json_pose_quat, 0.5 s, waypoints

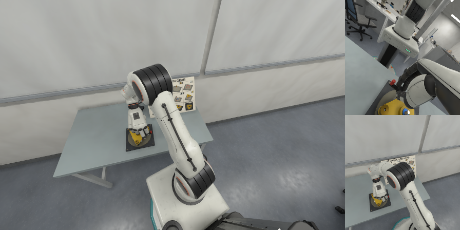R 470 94 103, -6 -1 -100, -98 17 6, 9, tips 22 52 176, 35 82 178, 9 82 177, -14 60 80, -31 59 72. Camera 10 121 804, 56 -30 -77, -47 -88 0
{"arm": {"position": [0.470, 0.094, 0.103], "rotation": [0.023, 0.643, -0.765, -0.016], "gripper": 0.009, "thumb": [0.022, 0.052, 0.176], "index": [0.035, 0.082, 0.178], "middle": [0.009, 0.082, 0.177], "ring": [-0.014, 0.060, 0.080], "little": [-0.031, 0.059, 0.072]}}

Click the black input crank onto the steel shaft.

{"arm": {"position": [0.519, 0.141, 0.114], "rotation": [0.020, 0.643, -0.765, -0.017], "gripper": 0.000, "thumb": [0.026, 0.087, 0.160], "index": [0.030, 0.063, 0.170], "middle": [0.008, 0.064, 0.168], "ring": [-0.015, 0.061, 0.079]}}
